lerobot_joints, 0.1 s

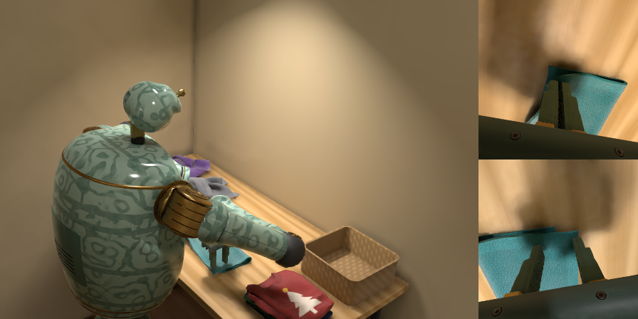R joints 68 26 -92 122 93 -111 42, 324 -63 36, 3 1 -100, -100 -1 -3, 38. L joints 79 48 -103 132 82 -94 27, 351 173 44, 15 -1 -99, 99 -1 15, 3. Torso joints 318. Base. Camera -548 -1109 1041, 60 68 -42, 76 -64 6
{"right_j1.pos": 68.0, "right_j2.pos": 26.3, "right_j3.pos": -92.0, "right_j4.pos": 122.3, "right_j5.pos": 93.5, "right_j6.pos": -111.4, "right_j7.pos": 41.8, "right_grip.pos": 35, "left_j1.pos": 79.1, "left_j2.pos": 47.6, "left_j3.pos": -102.9, "left_j4.pos": 131.8, "left_j5.pos": 82.2, "left_j6.pos": -94.4, "left_j7.pos": 27.5, "left_grip.pos": 3, "t1.pos": 318.4, "forward.pos": 0.0, "left.pos": 0.0, "turn_left.pos": 0.0}

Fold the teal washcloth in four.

{"right_j1.pos": 66.6, "right_j2.pos": 26.3, "right_j3.pos": -92.4, "right_j4.pos": 121.5, "right_j5.pos": 91.4, "right_j6.pos": -110.5, "right_j7.pos": 40.8, "right_grip.pos": 35, "left_j1.pos": 78.4, "left_j2.pos": 47.5, "left_j3.pos": -103.0, "left_j4.pos": 131.4, "left_j5.pos": 81.5, "left_j6.pos": -93.9, "left_j7.pos": 27.2, "left_grip.pos": 0, "t1.pos": 318.4, "forward.pos": 0.0, "left.pos": 0.0, "turn_left.pos": 0.0}
